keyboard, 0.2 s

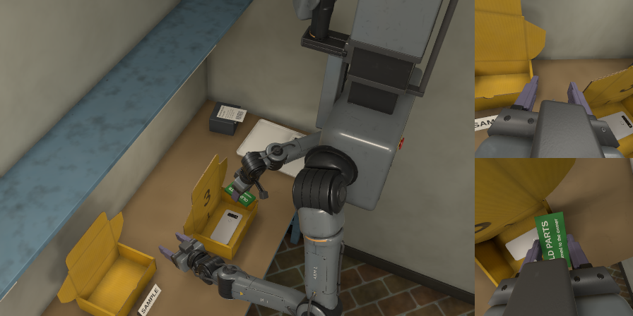R 37 1490 1176, -19 97 18, 67 0 74, 51. L -191 1441 925, -68 34 66, 70 0 72, 60. Base. Camera 1603, 1 74 67, 100 -2 0

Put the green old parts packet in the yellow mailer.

R> a26 f8 s45 q10 x2
